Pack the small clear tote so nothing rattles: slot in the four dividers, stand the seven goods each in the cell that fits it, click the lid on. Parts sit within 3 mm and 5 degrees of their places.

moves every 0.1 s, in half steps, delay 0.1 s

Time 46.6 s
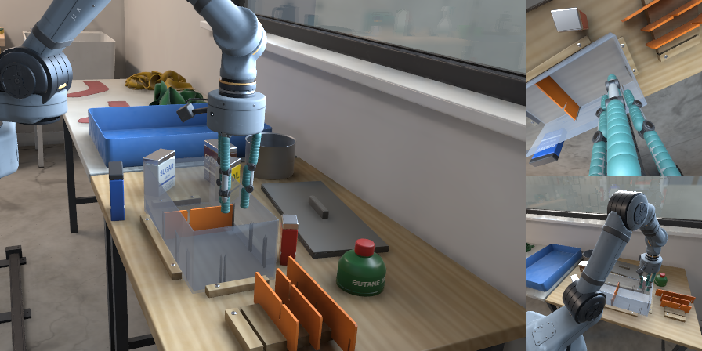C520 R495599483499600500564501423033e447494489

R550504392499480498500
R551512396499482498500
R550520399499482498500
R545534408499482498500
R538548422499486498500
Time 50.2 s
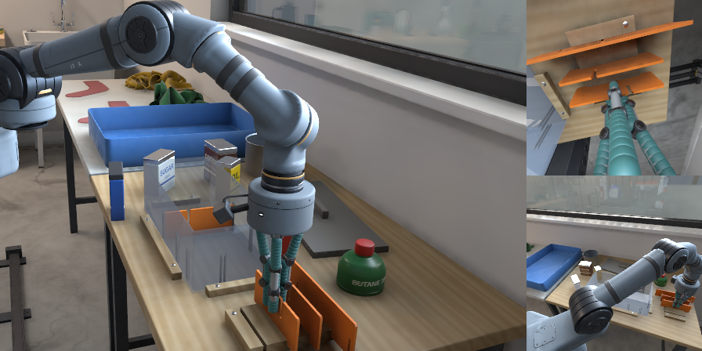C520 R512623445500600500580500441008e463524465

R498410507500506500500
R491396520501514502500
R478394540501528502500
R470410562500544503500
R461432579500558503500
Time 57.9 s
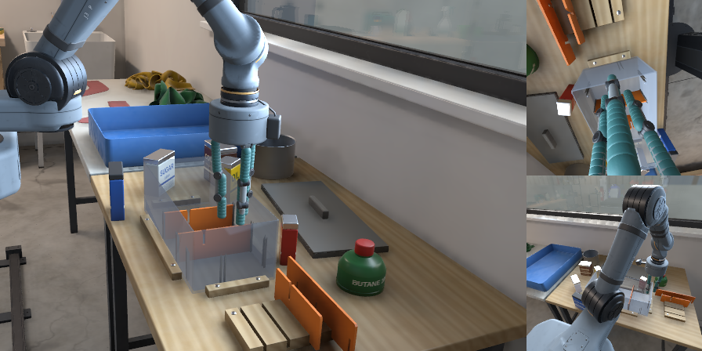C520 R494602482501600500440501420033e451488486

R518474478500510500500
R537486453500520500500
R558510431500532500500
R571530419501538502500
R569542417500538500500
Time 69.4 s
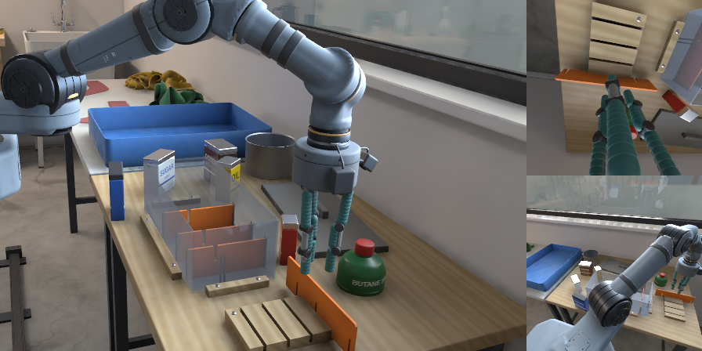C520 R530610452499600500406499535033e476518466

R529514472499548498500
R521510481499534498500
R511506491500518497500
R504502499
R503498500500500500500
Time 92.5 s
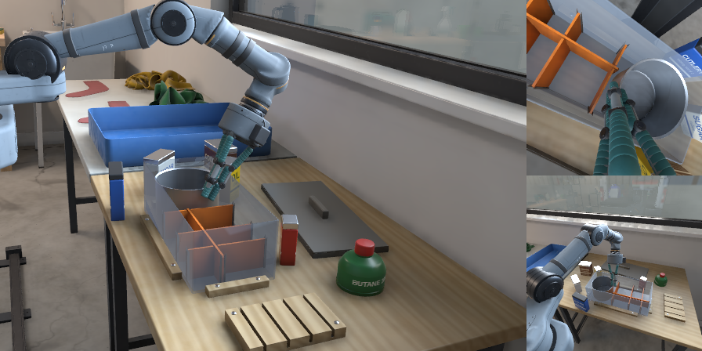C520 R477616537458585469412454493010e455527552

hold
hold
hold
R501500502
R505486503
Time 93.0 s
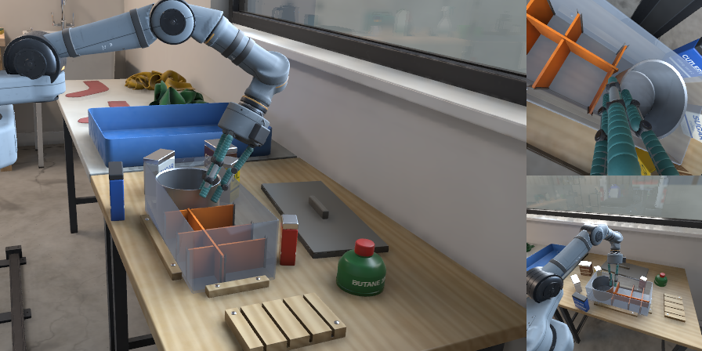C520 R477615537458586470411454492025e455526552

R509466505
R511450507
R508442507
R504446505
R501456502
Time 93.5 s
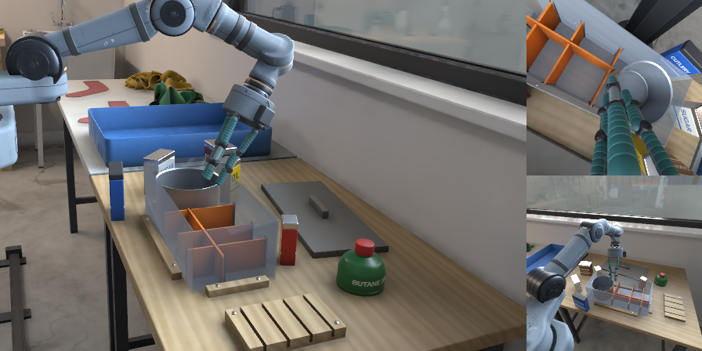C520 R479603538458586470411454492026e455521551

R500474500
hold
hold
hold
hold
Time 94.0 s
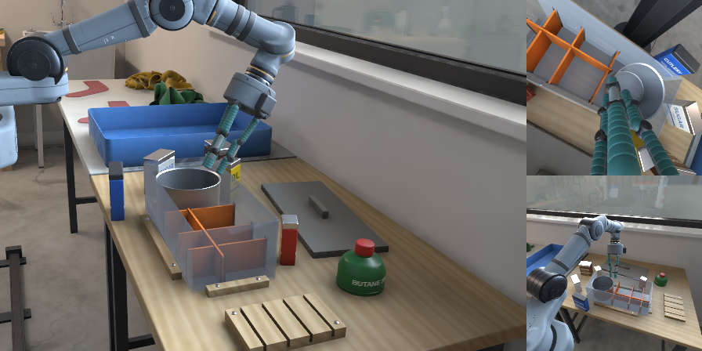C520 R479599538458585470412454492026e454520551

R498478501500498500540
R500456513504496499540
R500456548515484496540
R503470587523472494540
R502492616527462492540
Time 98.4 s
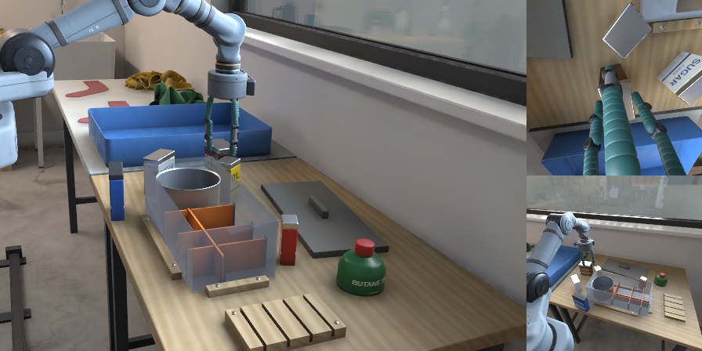C520 R482611608500600500451500413066e434516581

hold
R500488500
R500468500
R500438497500502500500
R501408492500504500500
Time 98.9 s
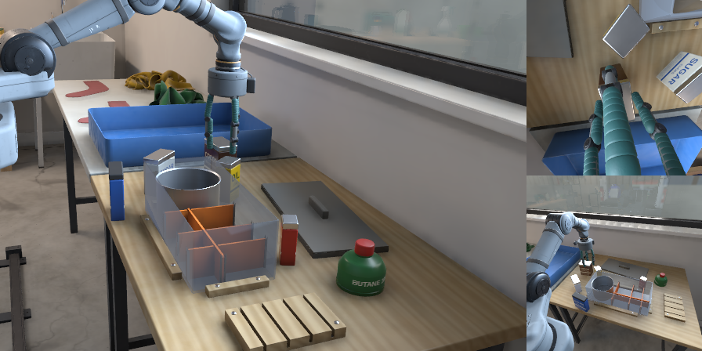C520 R482608608500600500451500413065e433514581

R501394482500508500500
R501392466500514500500
R503398446501524502500
R504408428501532502500
R506426408500540500500
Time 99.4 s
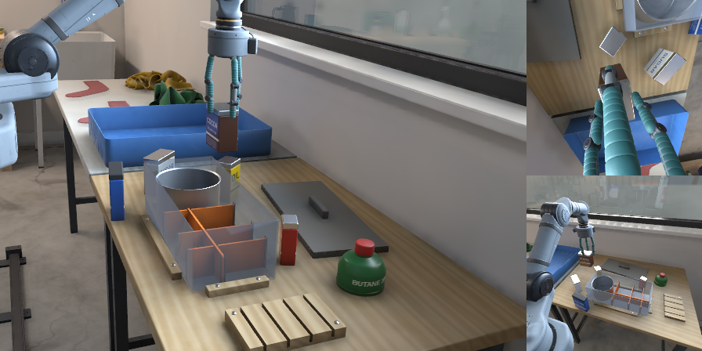C520 R482579599501600500439501421065e429500570

R505448394498546501500
R506470385500552503500
R508488381500554503500
R507500380500552500500
R507506380499552498500e492490451
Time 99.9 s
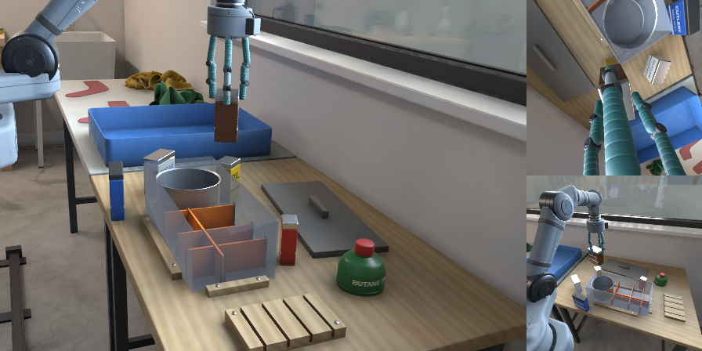C520 R484569573500600500412500452065e427492557

R505508384498552501500
R507510383498552501500
R508510381500550500500
R505510381500552500500
R504510382500552500500
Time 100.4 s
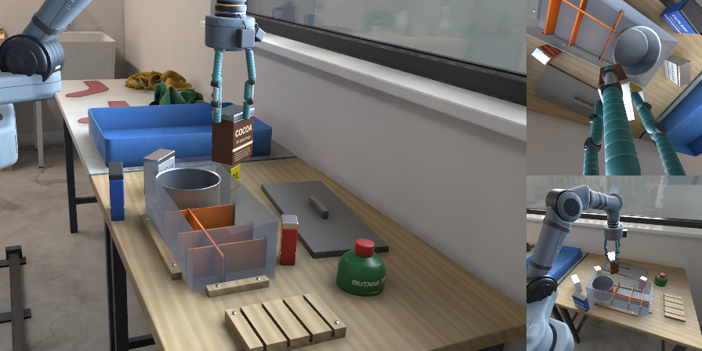C520 R486572537501600500400500504065e427491540

R507510383500552500500
R509510386499550498500
R507510390499548498500
R504508408500540500500
R504504428500530500500
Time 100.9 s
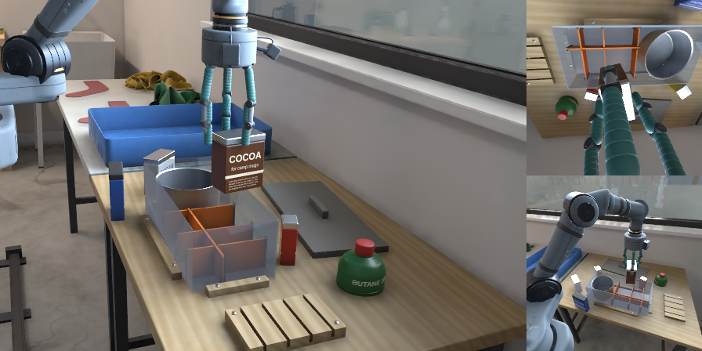C520 R487576506500600500413500550065e432494524

R504502456499518498500
R502500483499508498500
hold
hold
hold
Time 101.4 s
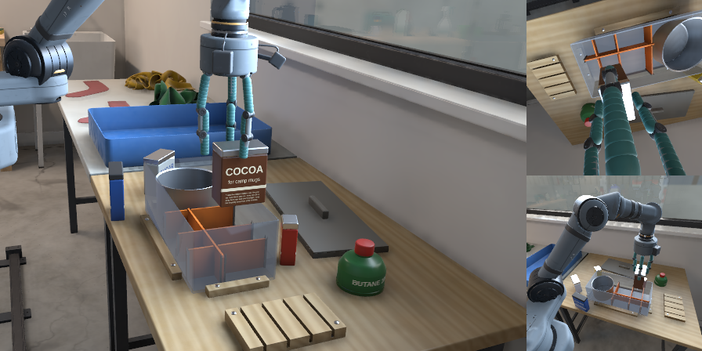C520 R488576498501600500420501560065e433494521

R500518500
R499538498
R499558498500500497500
R500566497502498496500
R499564496
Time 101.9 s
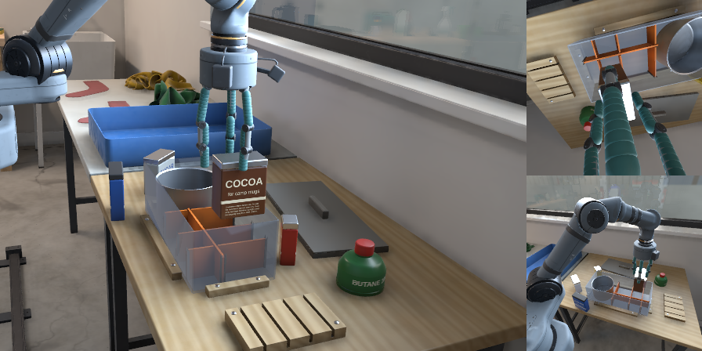C520 R488586498502600500420501560065e434498520

R500558497
R500554500e510528500
R498550501
R497546500
R499542498
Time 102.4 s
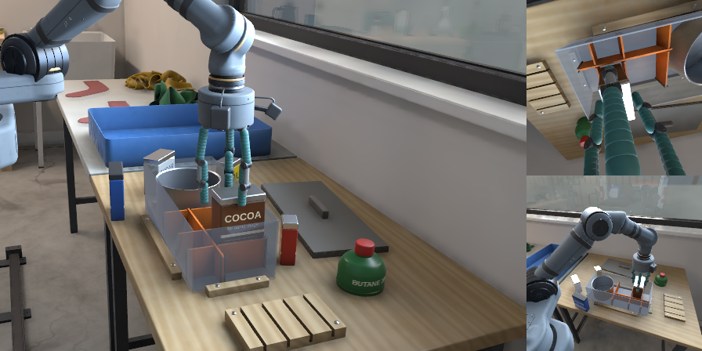C520 R488601497502600501419501559065e437504519

R500532500
R500524500
hold
R500502500
R500498500
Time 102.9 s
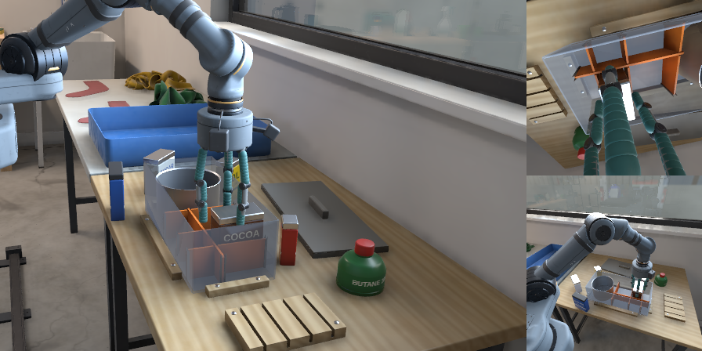C520 R488609497502600501419501559065e439508519

hold
hold
hold
R500496500
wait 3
R498498501502500496500
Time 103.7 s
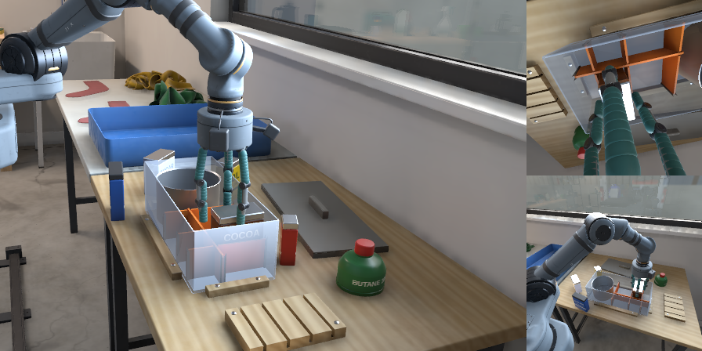C520 R488609497502600501419501559065e439508519

R497496500503500495500
R497496500
hold
hold
hold
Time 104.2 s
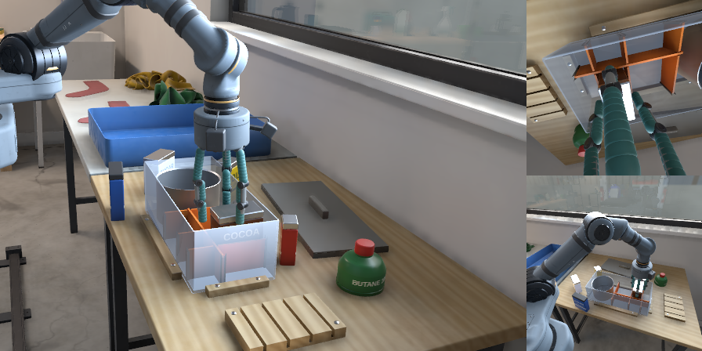C520 R488609497504600502419502559065e438507518

R498500501500500500513
hold
hold
R500500500
R500498500
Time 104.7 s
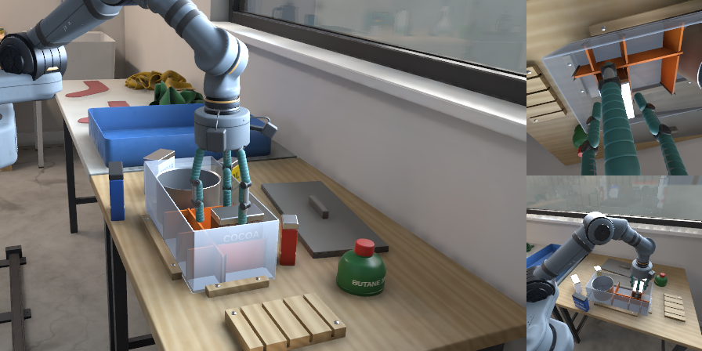C520 R487609497504600502419502559079e438507519

R500486500
R500472500
R499466498
R499468498
R500482500500500500500
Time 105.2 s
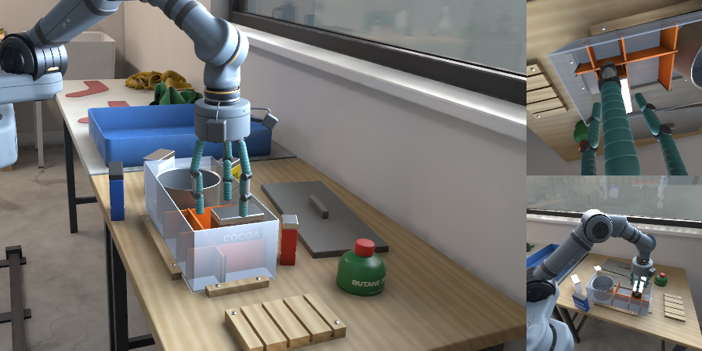C520 R487603497504600502419502559079e436504519

hold
hold
hold
hold
R506498501499486498500
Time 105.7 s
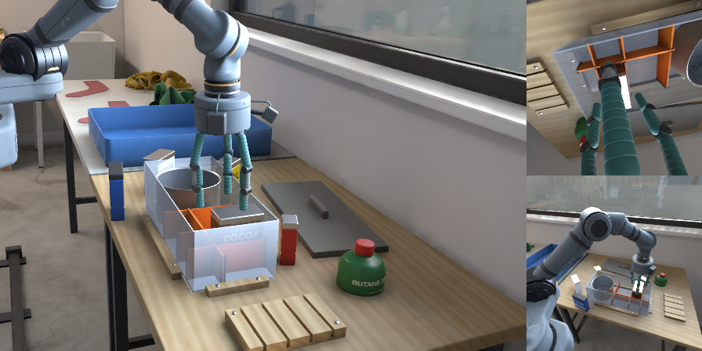C520 R488602497504600502419502559079e436503519

R514498504499468498500
R521496507498454497500
R526496507496442495500
R531494506495436494500
R532494508495432494500
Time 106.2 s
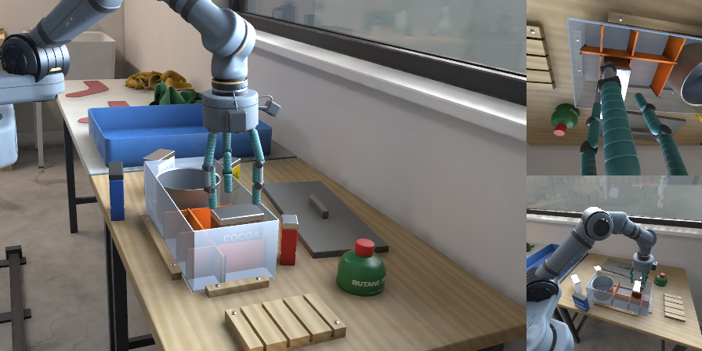C520 R493601499507600501402507517079e438503520

R532494508496434495500
R530494509496434495500
R531494506495434494500
R531494506494432492500
R529494508492434493500
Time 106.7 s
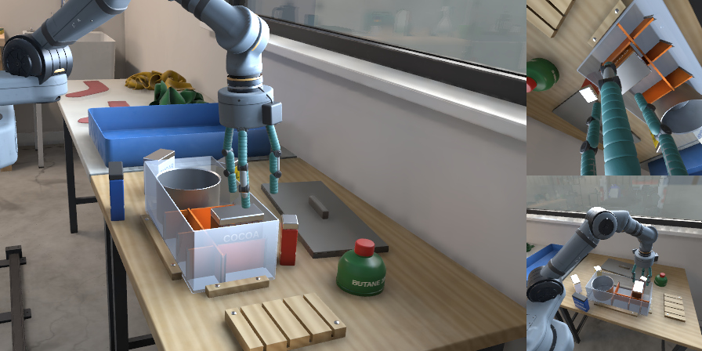C520 R502599501511599502412510454079e442504519

R529494508491434495500
R530494509491434495500
R531494506493434495500
R531494506492434496500e514512499
R531496506491434495500
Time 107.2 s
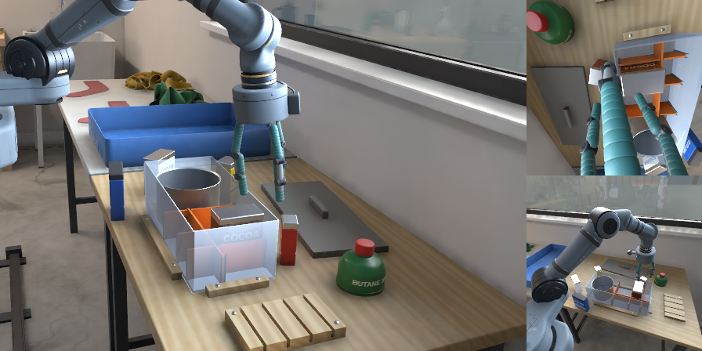C520 R510597503514599501457507410079e446505519

R529496510491434495500
R532496508489434493500
R532500508488434494500
R531506506488434494500
R529514508488436494500
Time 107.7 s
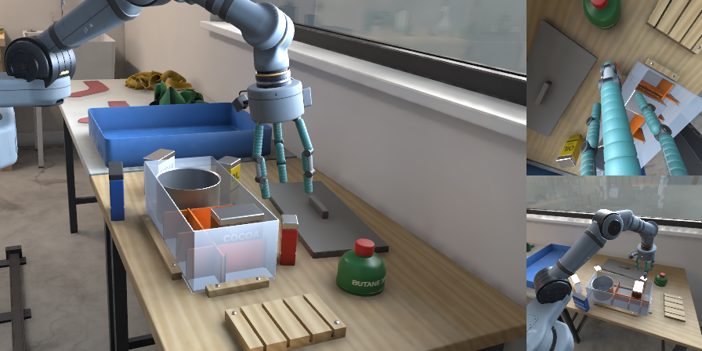C520 R518597505518598501519497402079e450507519

R528522506489440496500
R521532507492456496500
R512538503495474497500
R505526503499488498500
hold
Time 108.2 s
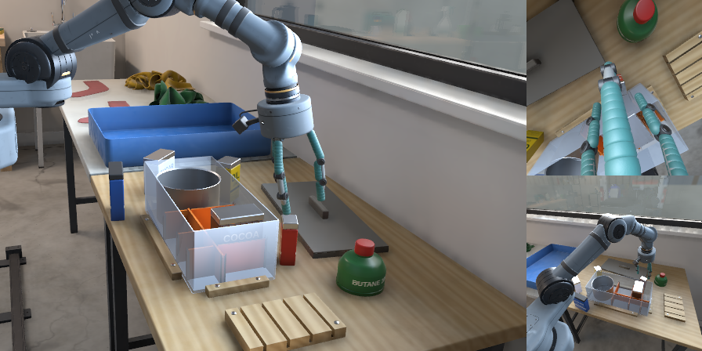C520 R523605507520598501552490415079e454512518

hold
hold
R502514499
R503528498
R505536496
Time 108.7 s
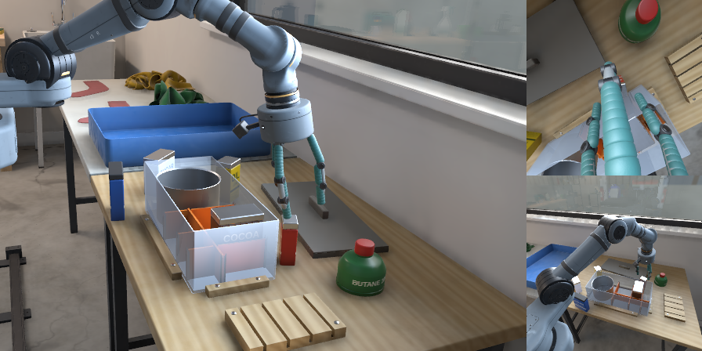C520 R523608506520598501552490415079e455513518

R505532496
R502518499
R500506500499500498500
hold
hold
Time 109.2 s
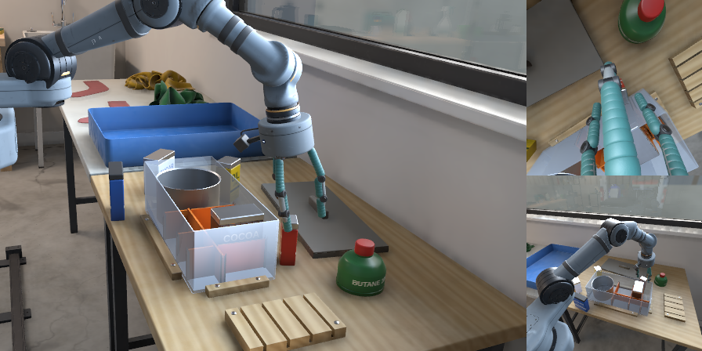C520 R524612506521598501552490415079e456516517

R500498500500500500464
hold
hold
hold
hold
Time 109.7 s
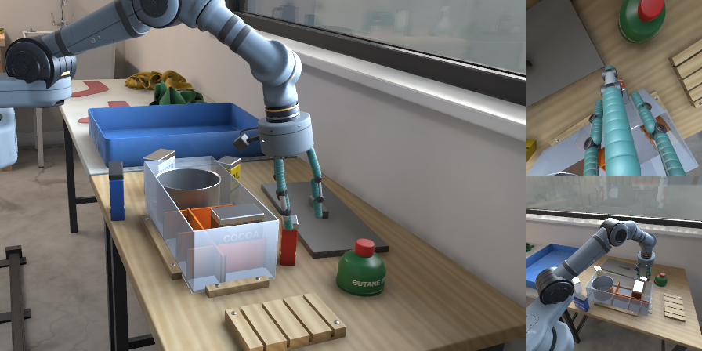C520 R524612506521598501552490415061e456515517

hold
hold
hold
hold
hold
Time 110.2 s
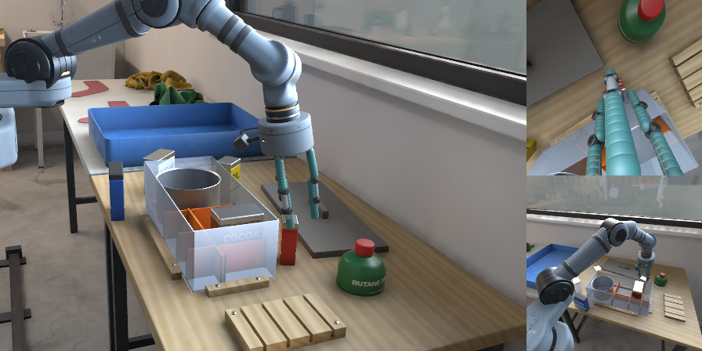C520 R524612506521598501552490415052e456515517

R500496500
R500480500
R500456500
R498428497500502500500
R495404494500506503500
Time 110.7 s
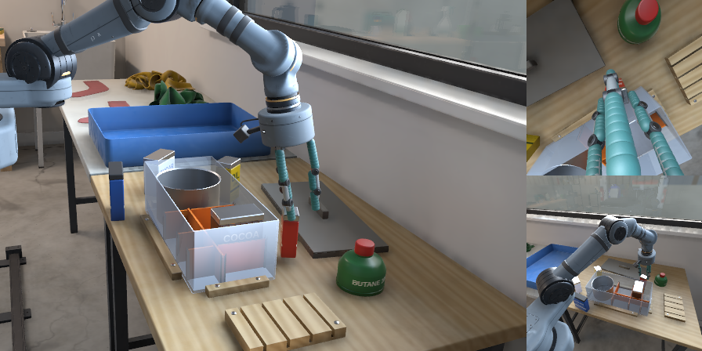C520 R524606506521598501552489415051e455513518

R488392492500512503500
R482390486499518506500
R469394476499528508500
R458402467499538508500
R446426458496548508500
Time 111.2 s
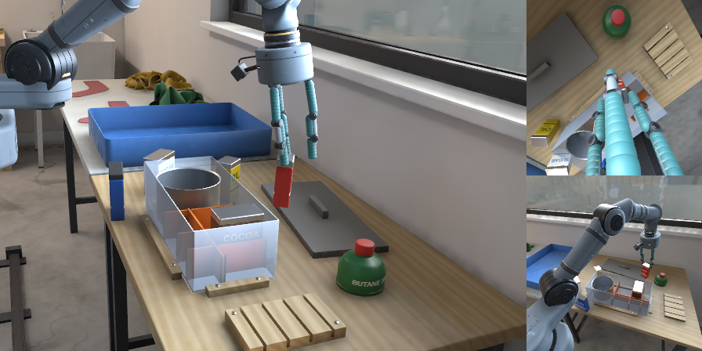C520 R517574501516599496532491406051e447500516

R436448451493558511500
R433474451492562512500
R435492450490562510500
R435506450489560509500e482496506
R433512451487560506500
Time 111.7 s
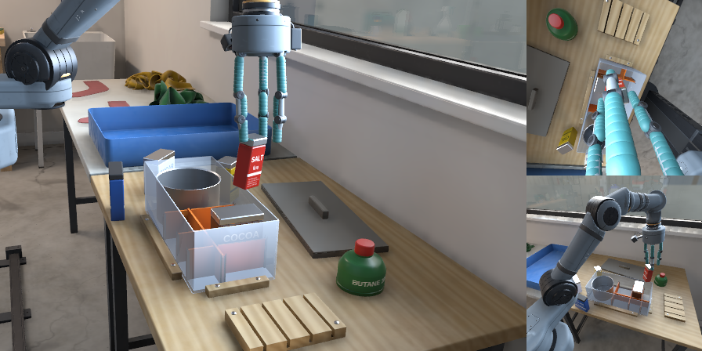C520 R500567487503599483479484404051e441495516

R434524452485558504500
R440534456485554504500
R458540469490538503500
R476540483494520502500
R491526495496508501500
